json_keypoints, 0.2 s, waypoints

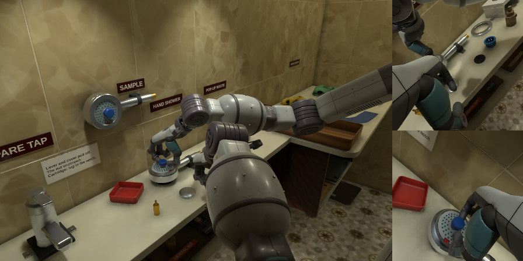R 815 157 863, 1 0 -100, 100 8 1, 15, tips 25 35 133, 26 86 137, 9 54 92. L 597 197 864, -1 1 -100, -91 42 1, 16, tips 24 -33 134, 25 -84 135, 9 -55 93. Camera 226 749 1348, 55 -73 -39, -80 -59 -2
{"right": {"points": [813.4, 157.4, 982.9, 797.3, 155.7, 862.7, 831.9, 158.4, 863.0], "thumb": [24.6, 35.1, 133.4], "index": [25.6, 86.4, 136.8], "middle": [8.7, 53.9, 92.4]}, "left": {"points": [598.5, 196.3, 983.8, 581.0, 204.7, 864.0, 613.6, 189.7, 863.6], "thumb": [24.4, -32.8, 133.6], "index": [25.5, -83.7, 135.1], "middle": [8.7, -54.6, 92.7]}}

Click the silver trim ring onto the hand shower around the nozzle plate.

{"right": {"points": [823.5, 175.9, 982.9, 808.7, 175.0, 862.7, 840.6, 177.3, 863.0], "thumb": [23.7, 35.2, 132.9], "index": [26.0, 81.3, 134.9], "middle": [8.7, 53.9, 92.5]}, "left": {"points": [596.6, 193.8, 983.8, 579.2, 203.1, 864.0, 611.9, 187.5, 863.6], "thumb": [24.4, -31.8, 134.0], "index": [25.8, -83.7, 134.9], "middle": [8.7, -54.5, 91.9]}}
